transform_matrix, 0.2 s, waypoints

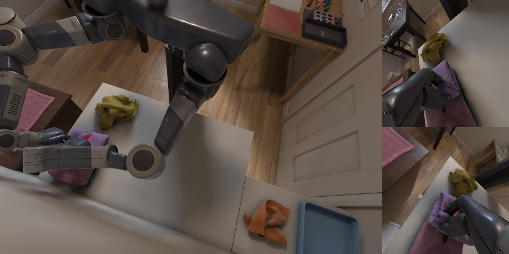R 530 -159 877, 22 12 -97, -95 -21 -24, 7, tips 15 35 124, 22 56 126, 4 58 126, -13 52 123, -28 52 109. L 496 -38 878, 24 5 -97, 85 46 24, 4, tips 15 -38 124, 21 -57 126, 4 -58 125, -13 -53 122, -28 -55 110. Base. Camera 419 370 1615, -37 -19 -91, -59 80 7
right matrix: 0.235 -0.947 0.218 0.530 -0.969 -0.213 0.122 -0.159 -0.069 -0.240 -0.968 0.877; gripper: 0.007; thumb: 0.015 0.035 0.124; index: 0.022 0.056 0.126; middle: 0.004 0.058 0.126; ring: -0.013 0.052 0.123; little: -0.028 0.052 0.109
left matrix: -0.462 0.854 0.239 0.496 0.885 0.463 0.053 -0.038 -0.065 0.236 -0.970 0.878; gripper: 0.004; thumb: 0.015 -0.038 0.124; index: 0.021 -0.057 0.126; middle: 0.004 -0.058 0.125; ring: -0.013 -0.053 0.122; little: -0.028 -0.055 0.110
base: 0.000 0.000 0.000

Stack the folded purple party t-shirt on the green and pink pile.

right matrix: 0.237 -0.942 0.236 0.538 -0.969 -0.212 0.128 -0.155 -0.070 -0.259 -0.963 0.861; gripper: 0.000; thumb: 0.017 0.052 0.118; index: 0.021 0.045 0.122; middle: 0.005 0.052 0.124; ring: -0.012 0.050 0.122; little: -0.028 0.053 0.109
left matrix: -0.462 0.848 0.260 0.504 0.885 0.462 0.065 -0.035 -0.065 0.260 -0.963 0.861; gripper: 0.000; thumb: 0.017 -0.053 0.118; index: 0.020 -0.047 0.121; middle: 0.004 -0.053 0.123; little: -0.028 -0.054 0.110
